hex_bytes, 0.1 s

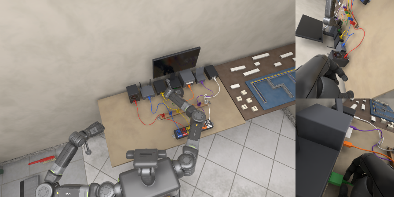R 198 1448 841, -8 94 33, 97 0 23, 3, tips 18 33 106, 19 58 107, 6 43 69, -9 40 62, -21 39 55. L -373 1237 446, -18 89 43, -89 4 -46, 12, tips 15 -28 124, 15 -66 125, 6 -43 74, -10 -41 66, -22 -39 59. Base. Camera 1461, -3 88 48, 100 4 0

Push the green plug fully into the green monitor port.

7EF80C778800800800D668008008008008008008008008007F580C7FF8008008008038087FD800800800E05800800800800800800800800800800800800800800800800800800
